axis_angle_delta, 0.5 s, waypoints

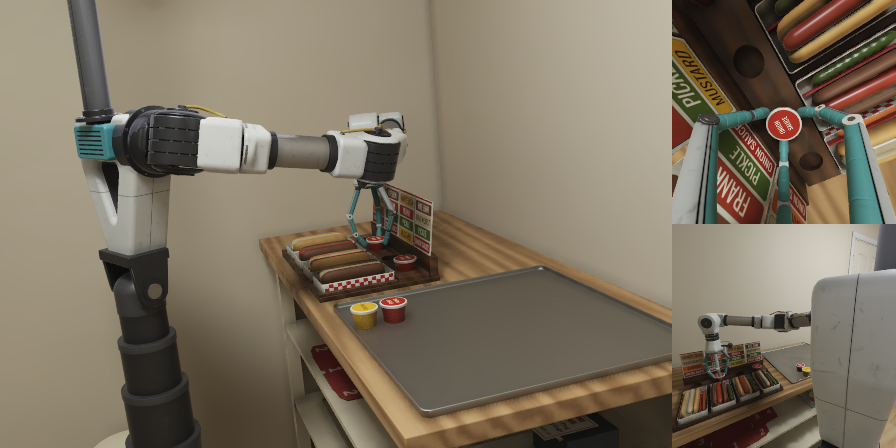R 628 -103 46, 0 -3 -100, -1 100 -3, 50, tips 0 -31 199, 27 15 200, -28 16 200. Base. Camera -625 -1296 504, 67 71 -23, 71 -70 -10

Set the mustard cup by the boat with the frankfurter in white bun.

position: 0.1 0.0 0.0; gripper: 6.1; thumb: 0.0 -0.5 0.0; index: 0.6 0.4 0.0; middle: -0.4 0.3 0.0
